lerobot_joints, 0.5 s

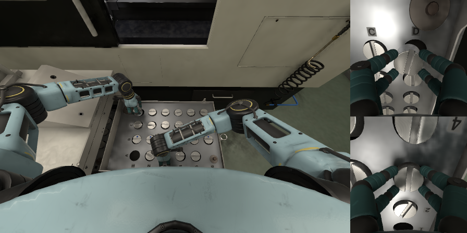R joints 59 3 -113 102 53 -76 -76, 227 56 41, 0 0 -100, -100 -9 0, 32, tips 19 -24 131, 19 25 131, -19 25 131, -19 -24 131. L joints 76 44 -105 86 81 -65 -134, 489 235 88, -1 -1 -100, 100 1 -1, 31, tips 19 23 131, 19 -24 131, -19 -25 131, -19 25 131. Torso joints 688. Base. Head 0 62. Camera 119 1 698, 47 0 -89, 0 -100 0
{"right_j1.pos": 58.6, "right_j2.pos": 3.4, "right_j3.pos": -112.6, "right_j4.pos": 101.6, "right_j5.pos": 53.2, "right_j6.pos": -75.9, "right_j7.pos": -76.0, "right_grip.pos": 29, "right_thumb_x.pos": 18.9, "right_thumb_y.pos": -23.6, "right_thumb_z.pos": 130.5, "right_index_x.pos": 18.6, "right_index_y.pos": 24.7, "right_index_z.pos": 130.8, "right_middle_x.pos": -18.6, "right_middle_y.pos": 24.6, "right_middle_z.pos": 130.9, "right_ring_x.pos": -18.6, "right_ring_y.pos": -24.2, "right_ring_z.pos": 130.7, "left_j1.pos": 75.6, "left_j2.pos": 44.5, "left_j3.pos": -104.9, "left_j4.pos": 86.2, "left_j5.pos": 81.1, "left_j6.pos": -64.7, "left_j7.pos": -134.4, "left_grip.pos": 28, "left_thumb_x.pos": 18.8, "left_thumb_y.pos": 23.3, "left_thumb_z.pos": 130.7, "left_index_x.pos": 18.6, "left_index_y.pos": -24.0, "left_index_z.pos": 130.8, "left_middle_x.pos": -18.6, "left_middle_y.pos": -24.9, "left_middle_z.pos": 130.8, "left_ring_x.pos": -18.6, "left_ring_y.pos": 24.7, "left_ring_z.pos": 130.9, "t1.pos": 687.9, "forward.pos": 0.0, "left.pos": 0.0, "turn_left.pos": 0.0, "pan.pos": 0.0, "tilt.pos": 62.1}

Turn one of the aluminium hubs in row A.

{"right_j1.pos": 58.7, "right_j2.pos": 3.3, "right_j3.pos": -112.7, "right_j4.pos": 101.6, "right_j5.pos": 53.2, "right_j6.pos": -75.8, "right_j7.pos": -76.3, "right_grip.pos": 15, "right_thumb_x.pos": 18.5, "right_thumb_y.pos": -16.5, "right_thumb_z.pos": 128.9, "right_index_x.pos": 18.6, "right_index_y.pos": 14.2, "right_index_z.pos": 128.3, "right_middle_x.pos": -18.6, "right_middle_y.pos": 13.4, "right_middle_z.pos": 128.3, "right_ring_x.pos": -18.6, "right_ring_y.pos": -13.2, "right_ring_z.pos": 128.2, "left_j1.pos": 71.8, "left_j2.pos": 40.3, "left_j3.pos": -104.3, "left_j4.pos": 78.3, "left_j5.pos": 80.3, "left_j6.pos": -61.7, "left_j7.pos": -129.0, "left_grip.pos": 15, "left_thumb_x.pos": 18.6, "left_thumb_y.pos": 16.6, "left_thumb_z.pos": 129.0, "left_index_x.pos": 18.6, "left_index_y.pos": -12.5, "left_index_z.pos": 127.6, "left_middle_x.pos": -18.6, "left_middle_y.pos": -12.8, "left_middle_z.pos": 127.5, "left_ring_x.pos": -18.6, "left_ring_y.pos": 12.9, "left_ring_z.pos": 127.5, "t1.pos": 688.0, "forward.pos": -0.1, "left.pos": 0.0, "turn_left.pos": 0.0, "pan.pos": 0.0, "tilt.pos": 62.0}
